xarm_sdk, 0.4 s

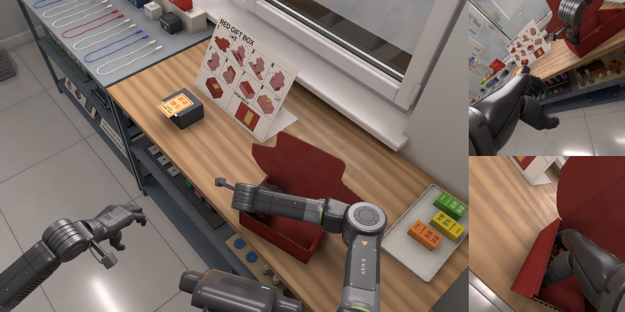R 557 -133 30, -3 -4 -100, 78 -63 0, 89, tips 15 -5 125, 21 100 126, 4 99 125, -13 99 122, -28 98 106. L 418 236 170, 14 -11 -98, -78 60 -18, 65, tips 15 -7 124, 21 -86 126, 4 -86 125, -13 -87 122, -28 -90 109. Base. Camera -97 -5 1115, 62 -4 -78, -7 -100 -1
right.set_servo_cartesian([556.9, -132.7, 29.9, 179.9, 3.1, 50.9])
right.set_gripper_position(791)
right.move_thumb(14.8, -4.8, 124.8)
right.move_index(21.2, 99.7, 125.6)
right.move_middle(3.9, 99.4, 125.4)
right.move_ring(-13.3, 99.0, 121.7)
right.move_little(-28.3, 97.9, 105.7)
left.set_servo_cartesian([418.0, 236.0, 169.8, -169.9, 0.0, -127.7])
left.set_gripper_position(573)
left.move_thumb(15.1, -6.7, 124.4)
left.move_index(21.1, -86.4, 125.8)
left.move_middle(4.1, -86.5, 125.4)
left.move_ring(-12.6, -87.0, 121.7)
left.move_little(-27.9, -89.5, 109.0)
base.move(0.0, 0.0, 0.0)

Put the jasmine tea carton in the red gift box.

right.set_servo_cartesian([556.6, -132.8, 61.1, 179.9, 3.1, 50.9])
right.set_gripper_position(820)
right.move_thumb(14.8, -6.2, 124.8)
right.move_index(21.2, 100.2, 125.6)
right.move_middle(3.9, 100.6, 125.4)
right.move_ring(-12.3, 101.5, 121.7)
right.move_little(-28.3, 101.4, 103.8)
left.set_servo_cartesian([417.9, 236.0, 169.9, -169.9, 0.0, -127.7])
left.set_gripper_position(574)
left.move_thumb(15.0, -7.0, 124.3)
left.move_index(21.1, -86.1, 125.8)
left.move_middle(4.1, -86.3, 125.4)
left.move_ring(-12.5, -86.7, 121.7)
left.move_little(-27.8, -89.7, 109.0)
base.move(0.0, 0.1, 0.0)
